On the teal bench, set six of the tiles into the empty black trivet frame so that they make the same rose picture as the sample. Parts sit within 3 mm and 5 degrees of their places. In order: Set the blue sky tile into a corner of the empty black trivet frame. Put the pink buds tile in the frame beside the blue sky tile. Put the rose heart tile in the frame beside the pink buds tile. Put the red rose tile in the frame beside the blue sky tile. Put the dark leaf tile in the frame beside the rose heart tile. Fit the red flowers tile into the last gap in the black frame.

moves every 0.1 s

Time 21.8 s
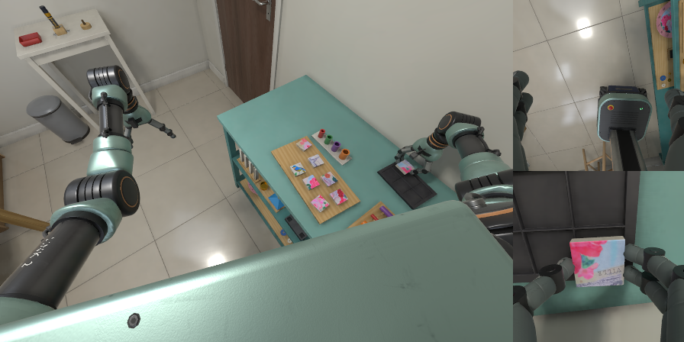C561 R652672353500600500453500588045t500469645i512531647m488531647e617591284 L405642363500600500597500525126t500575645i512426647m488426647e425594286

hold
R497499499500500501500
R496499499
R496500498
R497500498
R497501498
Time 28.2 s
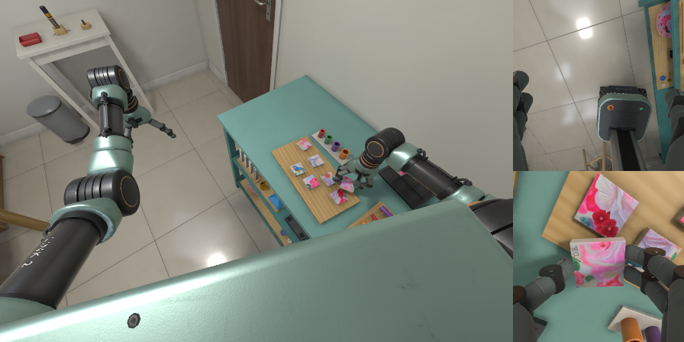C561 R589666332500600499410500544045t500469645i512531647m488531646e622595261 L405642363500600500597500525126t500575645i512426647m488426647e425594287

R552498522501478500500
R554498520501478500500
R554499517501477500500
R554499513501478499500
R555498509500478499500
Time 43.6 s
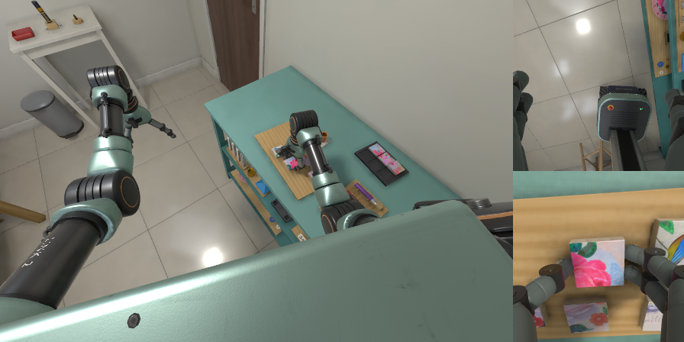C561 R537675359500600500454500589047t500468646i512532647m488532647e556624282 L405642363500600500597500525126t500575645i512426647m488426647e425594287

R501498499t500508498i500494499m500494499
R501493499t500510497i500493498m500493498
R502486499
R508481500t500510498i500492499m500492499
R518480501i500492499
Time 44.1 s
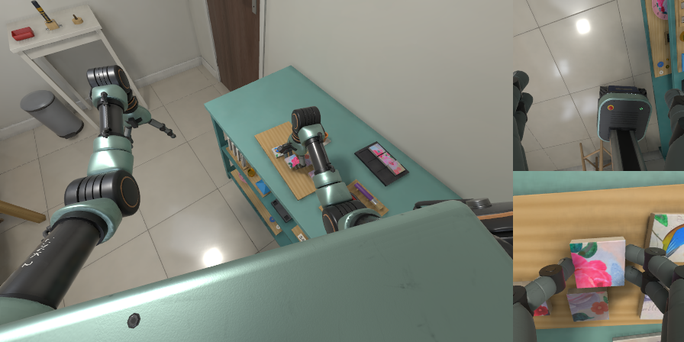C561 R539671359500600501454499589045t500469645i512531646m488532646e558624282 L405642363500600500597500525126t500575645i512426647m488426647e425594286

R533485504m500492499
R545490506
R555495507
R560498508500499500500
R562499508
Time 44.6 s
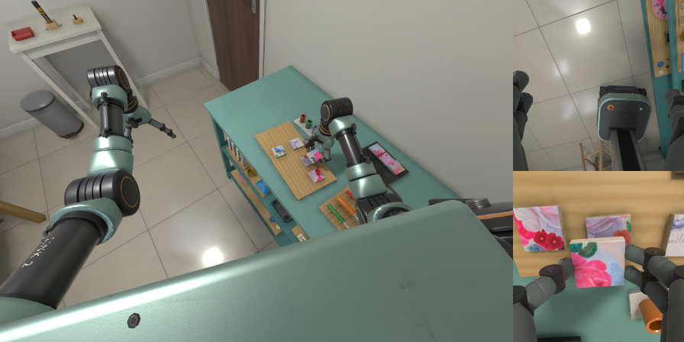C561 R563666363500600500453500588045t500469645i512531647m488532647e579619285 L405642363500600500597500525126t500575645i512426647m488426647e425594286

R560499508
R560499508
R561499508
R561501508500499500500
R561504507
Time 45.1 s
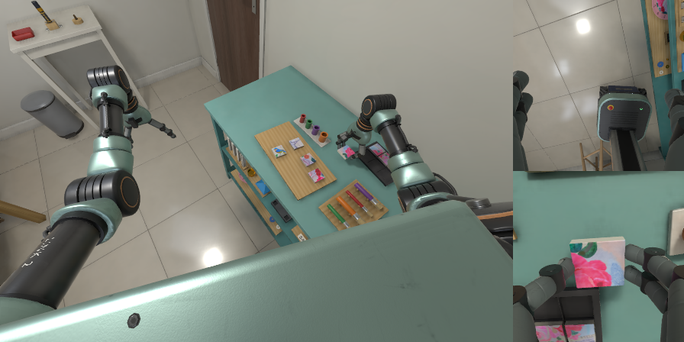C561 R596667368499600500453500588045t500469645i512531647m488532647e599607288 L405642363500600500597500525126t500575645i512426647m488426647e425594286

R557506506
R550507506
R536509504
R524508502
R510504500
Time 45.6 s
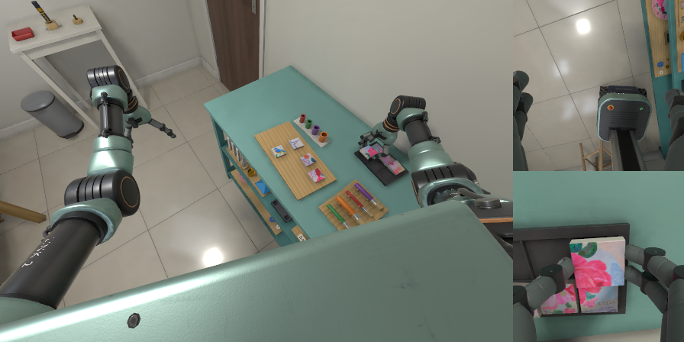C561 R620672371499600500452500588045t500469645i512531647m488532647e602600294 L405642363500600500597500525126t500575645i512426647m488426647e425594286

hold
hold
hold
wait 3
R499498499
hold
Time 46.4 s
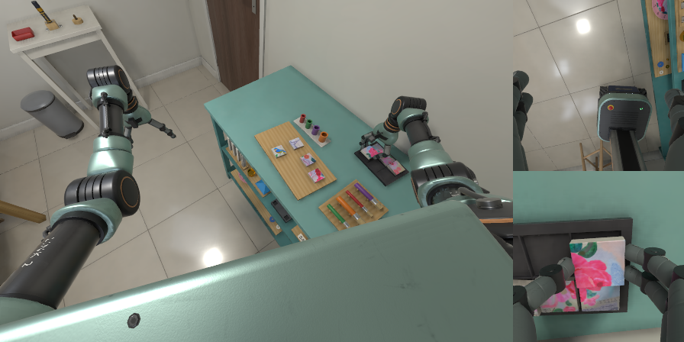C561 R621672371500600500452500588045t500469645i512531647m488532647e602600295 L405642363500600500597500525126t500575645i512426647m488426647e425594286

hold
hold
R499500498
R499503497500501499500
R499505497
R499505498500501500500t500507499i500494499m500494499
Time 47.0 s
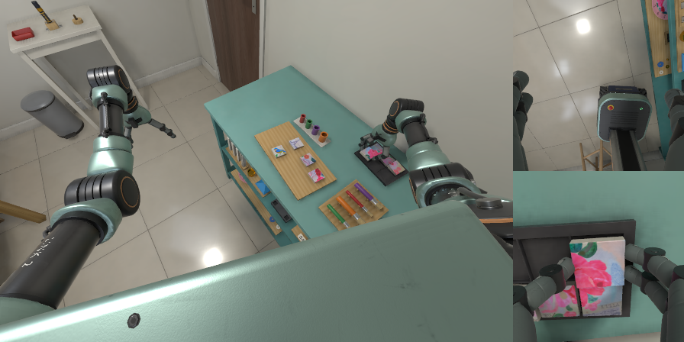C561 R621675371500600500453500588045t500469645i512531647m488532647e601601295 L405642363500600500597500525126t500575645i512426647m488426647e425594286

R499502499t500502500i500498500m500498500
R499500499t500499500i500501500m500501500
Rt500498500i500502500m500502500
R499498498t500497500i500504500m500504500
R500494498t500496500i500505500m500505500
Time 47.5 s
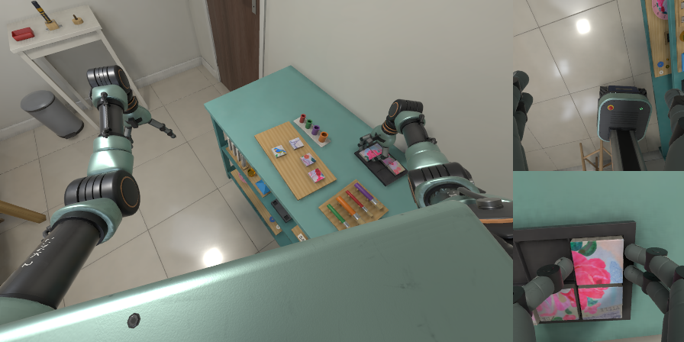C561 R621675371500600500453500588051t500466646i512534647m488534647e601601295 L405642363500600500597500525126t500575645i512426647m488426647e425594286

R499488498t500495500i500505500m500505500
R492483498
R482481496
R469484495500499500500
R457489494
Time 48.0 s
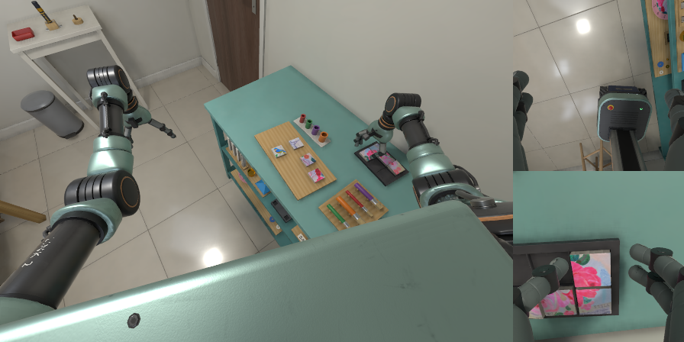C561 R611667370500600500453500588059t500461646i512538647m488538647e603602291 L405642363500600500597500525126t500575645i512426647m488426647e425594286

R447495493500499500500
R443498492
R443499492500499500500
R444498493
R442499493500499501500
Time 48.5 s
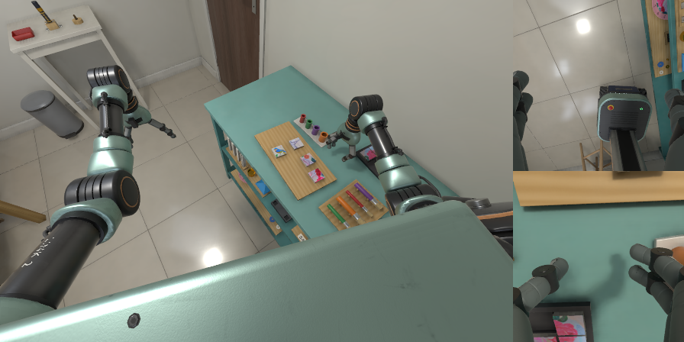C561 R581667366501600500451500587059t500461646i512538647m488538647e592612287 L405642363500600500597500525126t500575645i512426647m488426647e425594286

R443499493
R447501493500499500500
R453503494
R464506495500499500500
R477507496
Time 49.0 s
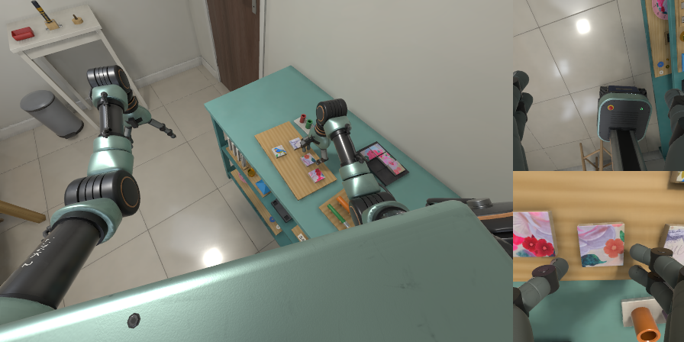C561 R557669364500600500450500587059t500461646i512538647m488538647e573620286 L405642363500600500597500525126t500575645i512426647m488426647e425594286

R490505498
R497501499
hold
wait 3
R501499499
hold
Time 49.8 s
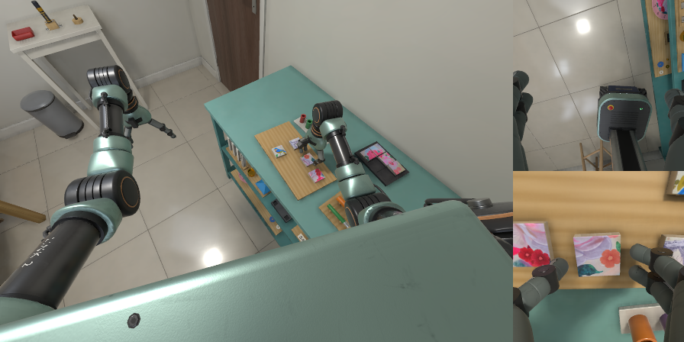C561 R555670364500600500450500587059t500461646i512538647m488538647e571621286 L405642363500600500597500525126t500575645i512426647m488426647e425594286

hold
hold
R500506499
R501512499t500504500i500496500m500496500
R501512499t500505500i500495500m500495500
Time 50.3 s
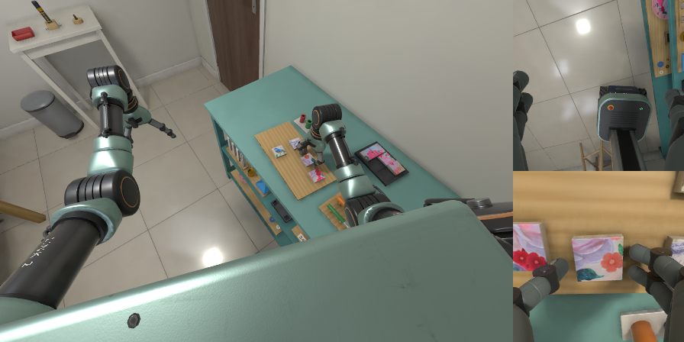C561 R555674364500600500450500587056t500463646i512536647m488537647e571621285 L405642363500600500597500525126t500575645i512426647m488426647e425594286

R500507499t500505500i500495500m500495500
R500504499t500505500i500495500m500495500
Rt500506500i500495500m500495500
Rt500506500i500495500m500495500
Rt500502499i500498499m500498499
Rt500505498i500496499m500496499
R500498499t500509497i500493498m500493498
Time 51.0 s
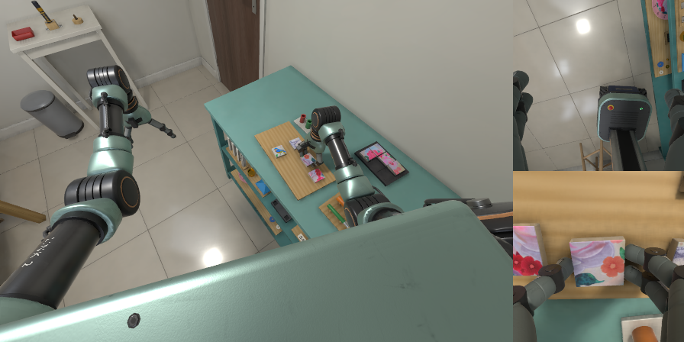C561 R555675364500600500450500587047t500468646i512532647m488532647e570621285 L405642363500600500597500525126t500575645i512426647m488426647e425594286

R500492499t500510498
R501486498500501500500i500493499m500493499
R506481498500506500500
R512480496500515500500
R523484494500527501500
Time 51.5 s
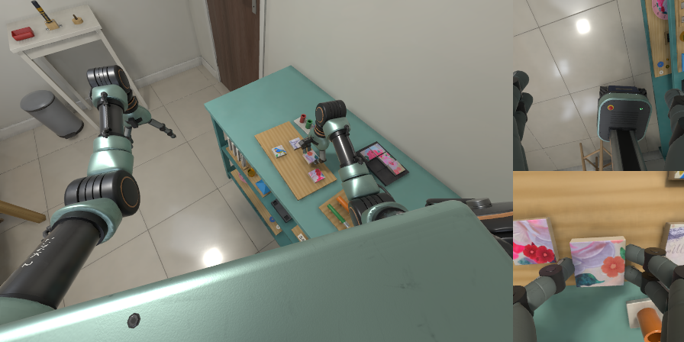C561 R558668363500600500460500591046t500469645i512532647m488532647e574620285 L405642363500600500597500525126t500575645i512426647m488426647e425594286

R533491492500537501500
R540495491500545500500
R542497490500549500500
R544498490499551500500
R543499490500551500500
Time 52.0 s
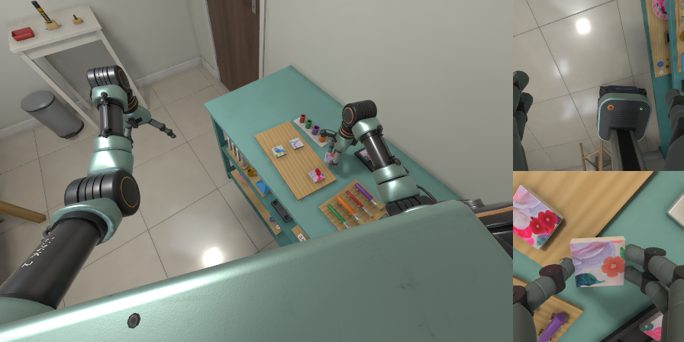C561 R579666359500600500539500592046t500469645i512532647m488532647e594614281 L405642363500600500597500525126t500575645i512426647m488426647e425594286

R543499490500551500500
R543499490500551500500
R544499490500552500500
R542499489500551500500
R543498489500551500500
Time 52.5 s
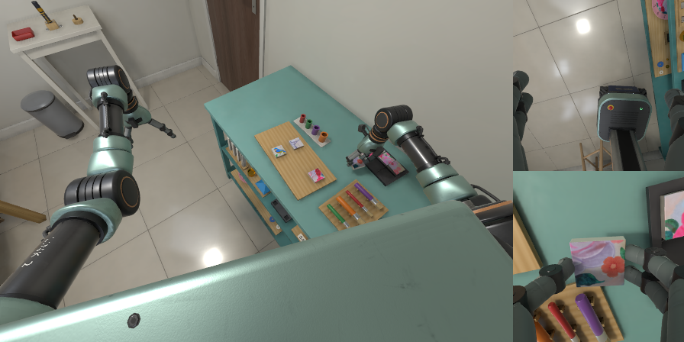C561 R602666354499600500598501521046t500469645i512532647m488532647e613602275 L405642363500600500597500525126t500575645i512426647m488426647e425594287

R544499490500551499500
R542501490500550499500
R542504490500550500500
R540506490500548500500
R534507491500541500500
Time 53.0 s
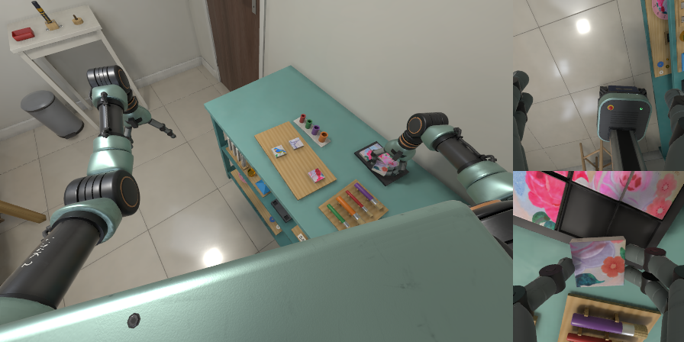C561 R625669349499600500574500433046t500469645i512532647m488532647e623590272 L405642363500600500597500525126t500575645i512426647m488426647e425594287

R526508493500531499500
R516508495500520499500
R507505497500510499500
hold
hold
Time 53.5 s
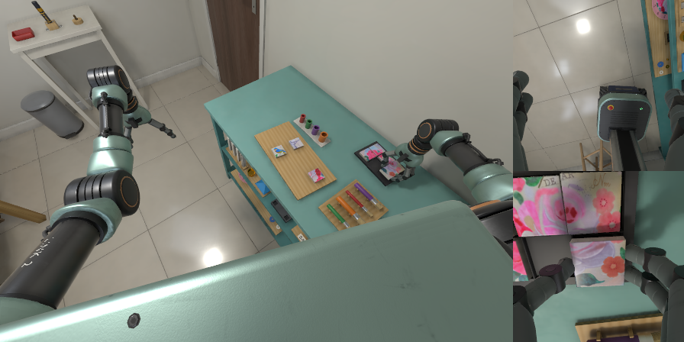C561 R634672347500600500548500412046t500469645i512532647m488532647e623590272 L405642363500600500597500525126t500575645i512426647m488426647e425594287

R499498498500500500500
hold
hold
R499500498501500500500
R499503498501501500500
R499505498
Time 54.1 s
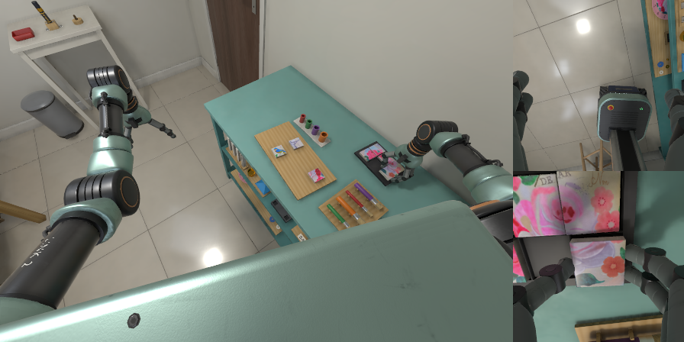C561 R634674347500600500547500412046t500469645i512532647m488532647e623590272 L405642363500600500597500525126t500575645i512426647m488426647e425594287

R499505499t500507499i500494499m500494499
R499503499t500502500i500498500m500498500
Rt500499500i500501500m500501500
R499499499t500498500i500502500m500502500
R499498498t500497500i500504500m500504500
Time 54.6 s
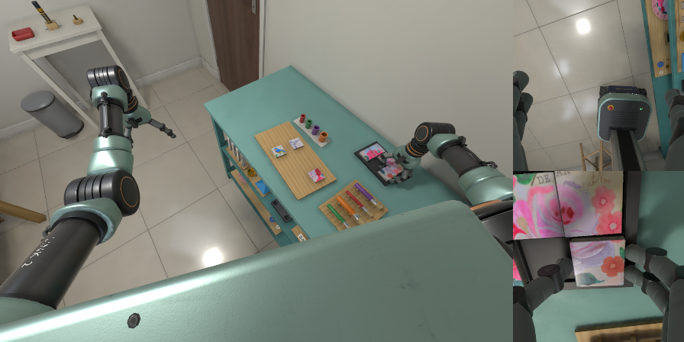C561 R634675347500600500547500412049t500467646i512533647m488533647e622592272 L405642363500600500597500525126t500575645i512426647m488426647e425594287

R500494498t500496500i500505500m500505500
R499488499500499500500t500495500i500505500m500505500
R492483499500496500500i500503500m500503500
R483480498501491500500
R471483497500483500500
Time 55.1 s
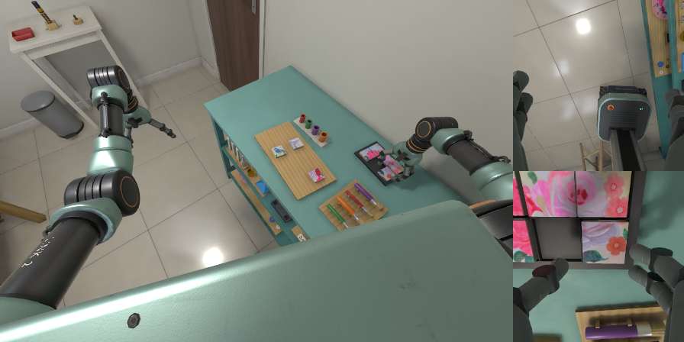C561 R629668347500600501556500417059t500462646i512538647m488538647e625586271 L405642363500600500597500525126t500575645i512426647m488426647e425594287

R461486497500476500500
R453488497500471501500
R448489497500468501500
R446493497500467500500
R446497497500468500500
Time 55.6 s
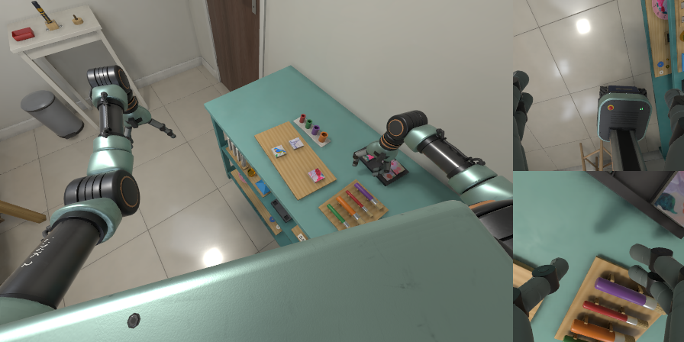C561 R602664346500600500592500460059t500462646i512538647m488538647e623591269 L405642363500600500597500525126t500575645i512426647m488426647e425594287

R447498497500469500500
R446499497500468500500
R447502497500467500500
R447505497500467500500
R450507497500470500500
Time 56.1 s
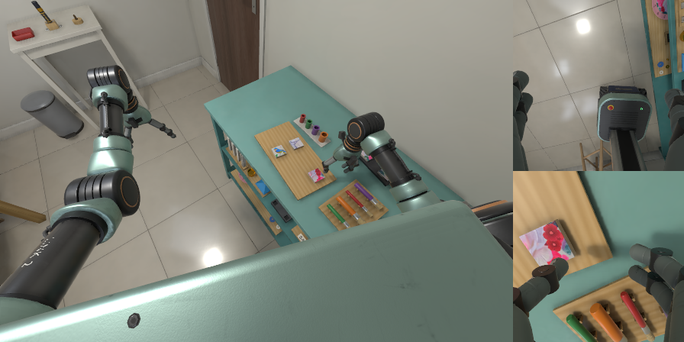C561 R574666345500600500598500519059t500461646i512538647m488538647e602613270 L405642363500600500597500525126t500575645i512426647m488426647e425594287

R455508497500474500500
R467508498501480500500
R480508498501487500500
R490505498500493501500
hold
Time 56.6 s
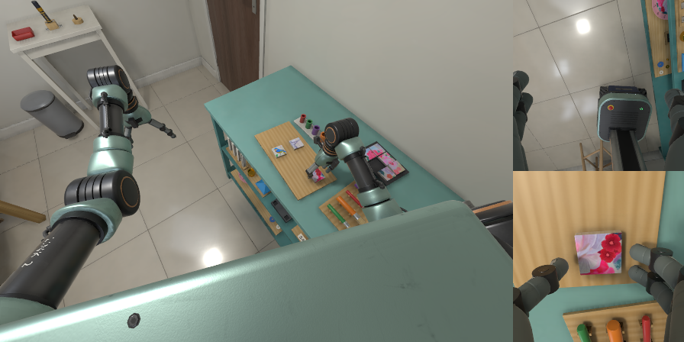C561 R561670345499600500589500545059t500461646i512538647m488538647e585623269 L405642363500600500597500525126t500575645i512426647m488426647e425594287

R500500499500500500500
hold
R500499499
R500500499
R501506500
R501511500500499500500t500504500i500496500m500496500
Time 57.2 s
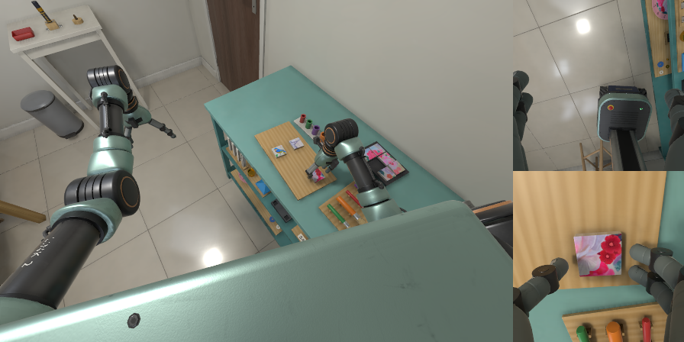C561 R561671345500600500589500545059t500461646i512538647m488538647e585623269 L405642363500600500597500525126t500575645i512426647m488426647e425594287

R500511499t500505500i500495500m500495500
R500507499t500505500i500495500m500495500
R500504499t500505500i500495500m500495500
Rt500505500i500495500m500495500
Rt500506500i500495500m500495500
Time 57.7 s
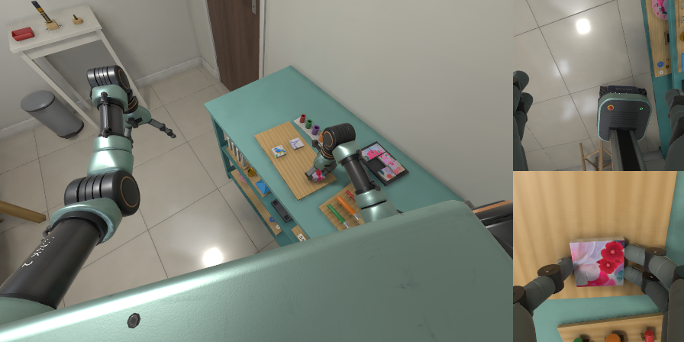C561 R561675345500600500589500546047t500467646i512532647m488532647e583624268 L405642363500600500597500525126t500575645i512426647m488426647e425594287

Rt500503499i500498499m500498499
Rt500506498i500496499m500496499
R500498499t500509497i500494498m500493498
R500492499t500510498i500493499
R501486499500499500500
R505482500500493500500i500493499
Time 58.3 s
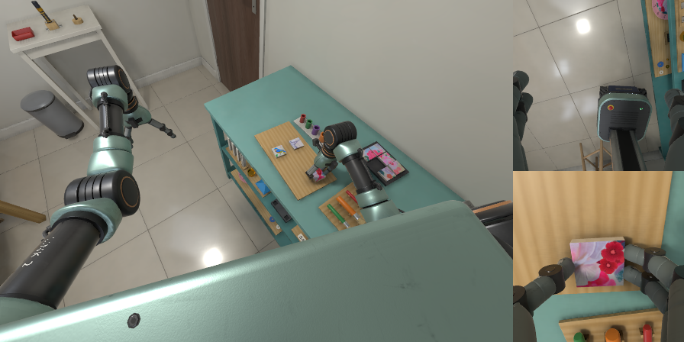C561 R561672345500600500589500546046t500469645i512531646m488531646e584623269 L405642363500600500597500525126t500575645i512426647m488426647e425594287

R511480502500485500500m500493499
R519485503500474500500
R527490505500463500500
R533496506500456500500
R536498506500451500500
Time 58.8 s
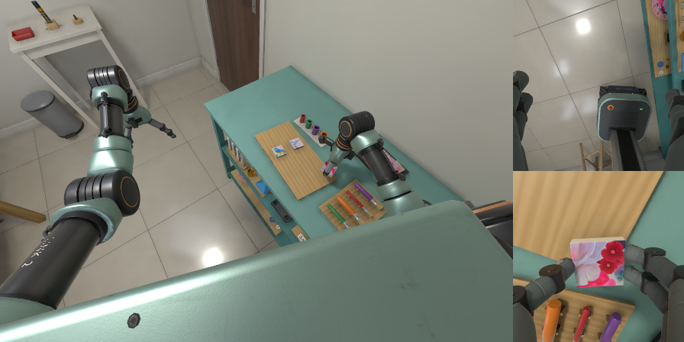C561 R573666347500600500551500586046t500469645i512531647m488531646e597616272 L405642363500600500597500525126t500575645i512426647m488426647e425594287

R536499506500450500500
R536498507501450500500
R537498507501449500500
R536498506500449500500
R535499506500451499500
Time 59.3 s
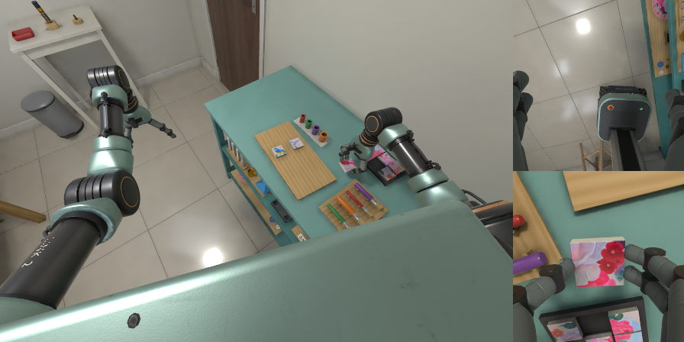C561 R593666351499600500460500592046t500469645i512531647m488531646e610605274 L405642363500600500597500525126t500575645i512426647m488426647e425594287

R534499507501452499500
R533498506501452500500
R532498505500454500500
R532500505500455499500
R531502506501455499500
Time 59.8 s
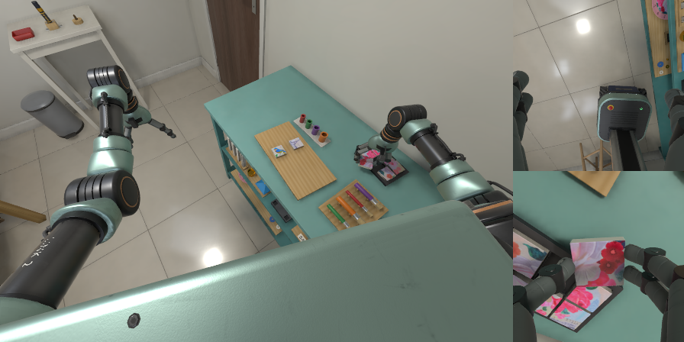C561 R612666355500600500404500528046t500469645i512531647m488531646e616598276 L405642363500600500597500525126t500575645i512426647m488426647e425594287

R530504505501456500500
R531506505500457500500
R527508504500462499500
R518509503500472499500
R510506501500483499500
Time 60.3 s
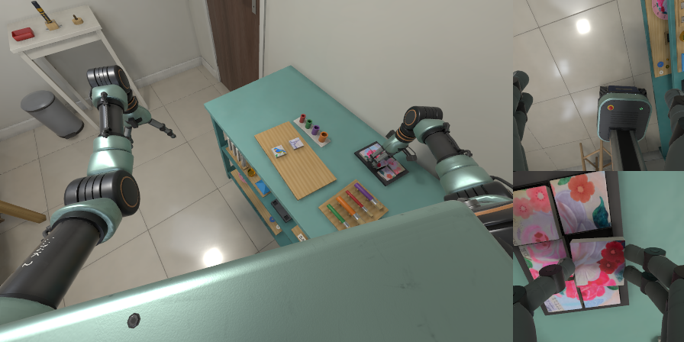C561 R626671358500600500409500459046t500469645i512531647m488531646e614597281 L405642363500600500597500525126t500575645i512426647m488426647e425594286

hold
R500499499
R499498498501500500500
hold
hold
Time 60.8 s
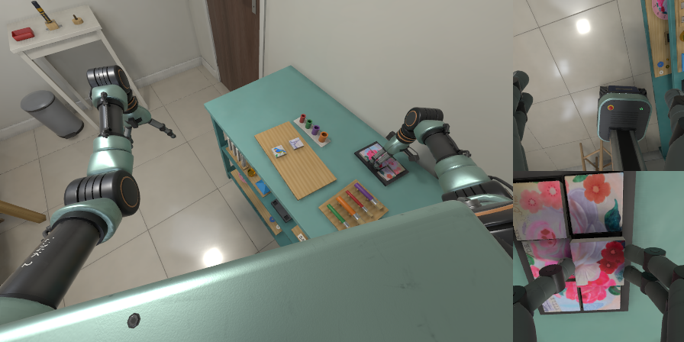C561 R628672359500600500412500453046t500469645i512531647m488531646e614598281 L405642363500600500597500525126t500575645i512426647m488426647e425594286

R499500499501500497500
R498502499502500494500
R497503498503500494500
R497503498503500495500
R498502498502500497500
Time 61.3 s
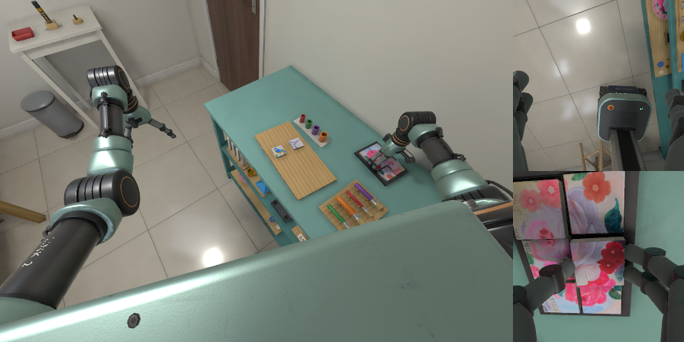C561 R627674359508600504412509453046t500469645i512531647m488531646e614599278 L405642363500600500597500525126t500575645i512426647m488426647e425594286

R499502498501500498500t500507499i500494499m500494499
Rt500502500i500498500m500498500
Rt500499500i500501500m500501500
Rt500498500i500502500m500502500
R499499499t500497500i500504500m500504500
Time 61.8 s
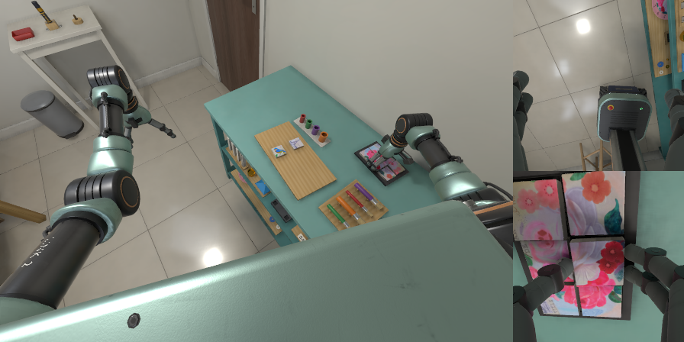C561 R627675359510599505412511453049t500467646i512533647m488532647e613600278 L405642363500600500597500525126t500575645i512426647m488426647e425594287

Rt500496500i500505500m500505500
Rt500495500i500505500m500506500
Ri500505500m500506500
Ri500504500m500505500
Rm500505500
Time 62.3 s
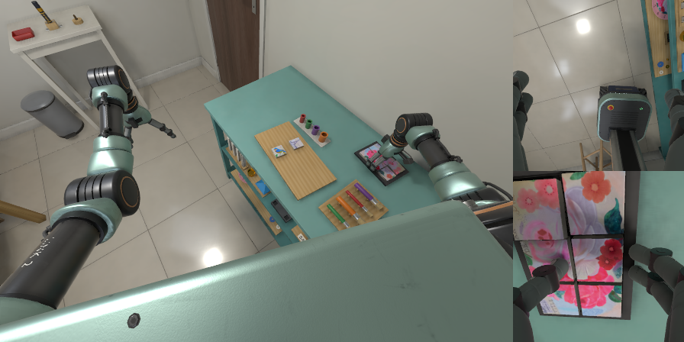C561 R627675359510599504412511453060t500462646i512538646m488539646e613600278 L405642363500600500597500525126t500575645i512426647m488426647e425594287

Ri500501500m500501500
Rm500498500
R500497499i500499500
R500493499499500503500
R501487499498501505500
R503483498497506506500
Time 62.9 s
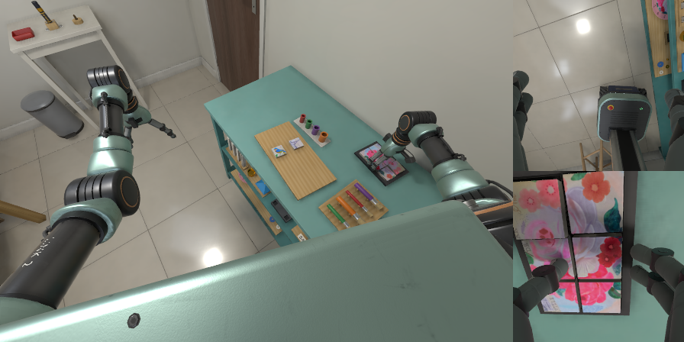C561 R627672359506600503412507454060t500461646i512538647m488538646e614598279 L405642363500600500597500525126t500575645i512426647m488426647e425594287

R506481497497514506500
R510486496499526504500
R515492495500535501500
R517497493500542500500
R519498493500547500500
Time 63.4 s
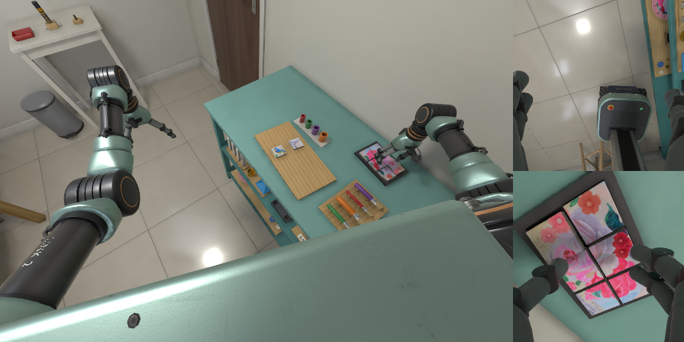C561 R634667357500600500400500504060t500461646i512538647m488538646e618593280 L405642363500600500597500525126t500575645i512426647m488426647e425594287

R519499493500548500500
R519498494500548500500
R518498494500545500500
R515499494500539500500
R511502495500530499500
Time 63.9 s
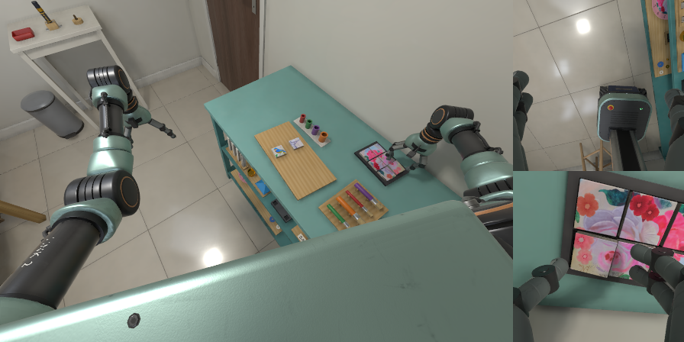C561 R643667354499600499437500577060t500461646i512538647m488538646e619590280 L405642363500600500597500525126t500575645i512426647m488426647e425594287

R507504496500520499500
R503503497501510500500
hold
R500499498500500500500
hold
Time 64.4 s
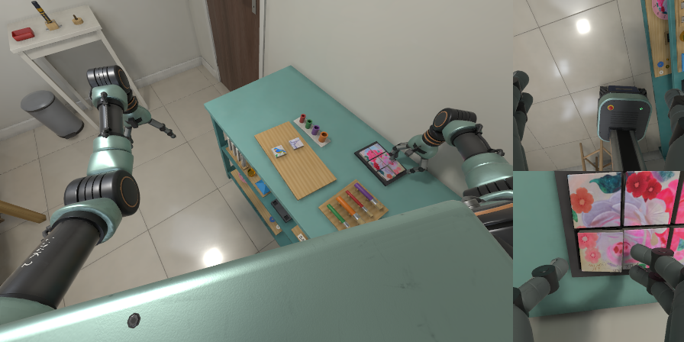C561 R646669354500600500452500588060t500461646i512538647m488538646e619591281 L405642363500600500597500525126t500575645i512426647m488426647e425594287

hold
hold
hold
R498498498
R498497498
hold
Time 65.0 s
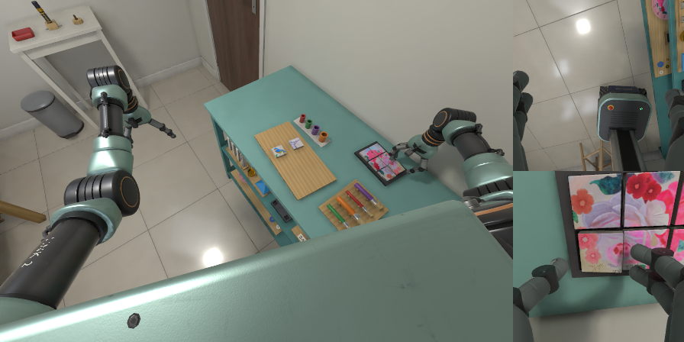C561 R645669353500600500452500588060t500461646i512538647m488538646e619591281 L405642363500600500597500525126t500575645i512426647m488426647e425594287

hold
hold
R500504499497501497500
R499508499494501496500
R497508499
R498505499498500499500
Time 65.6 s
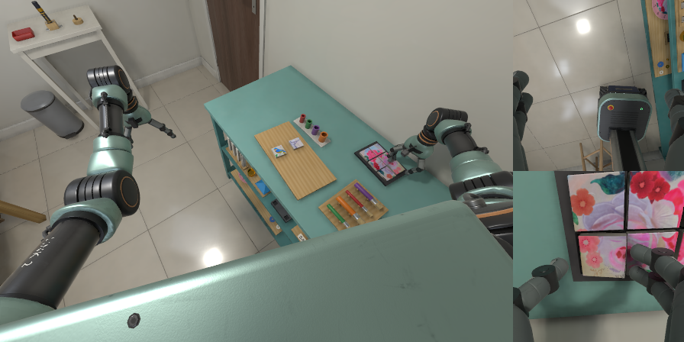C561 R645672353503600494453506588060t500461646i512538647m488538646e615593284 L405642363500600500597500525126t500575645i512426647m488426647e425594286

R500503498
R500501497
R500499496
R501498495
R501498495
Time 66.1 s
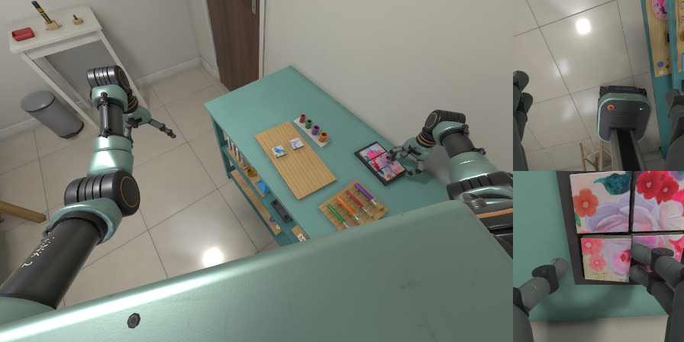C561 R646673352503600494453507588060t500461646i512538647m488538646e615594285 L405642363500600500597500525126t500575645i512426647m488426647e425594287

R501498495
R501498496
R501498496
R500495497
R499491498
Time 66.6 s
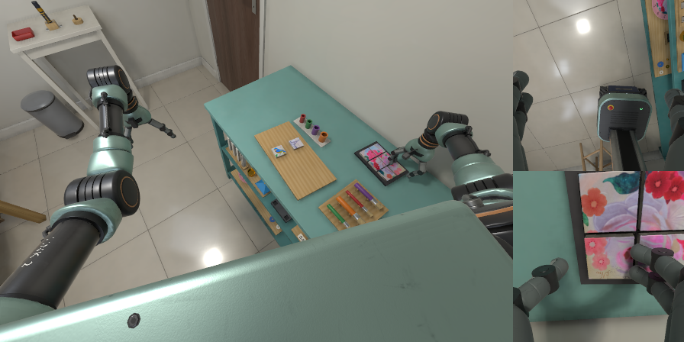C561 R647672351503600494453507588060t500461646i512538647m488538646e616593283 L405642363500600500597500525126t500575645i512426647m488426647e425594287

hold
hold
R499498499
R499498499
R499497499501500500500
R497491499504500501500
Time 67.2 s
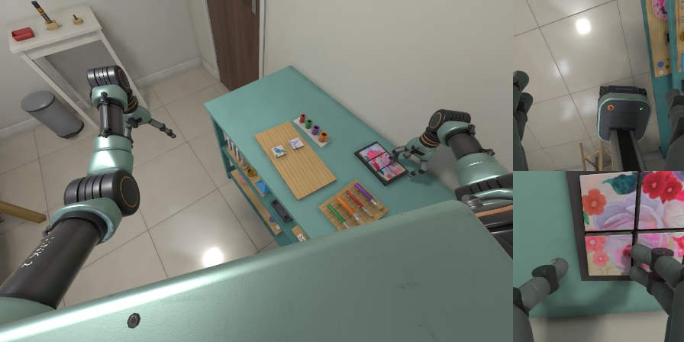C561 R647671351503600494453507588060t500461646i512538647m488538646e617592282 L405642363500600500597500525126t500575645i512426647m488426647e425594286

R494483499507500503500t500495500i500504500m500504500
R483470501t500494500i500506500m500506500
R471459505502500501500i500505500m500505500
R460455508
R455457509
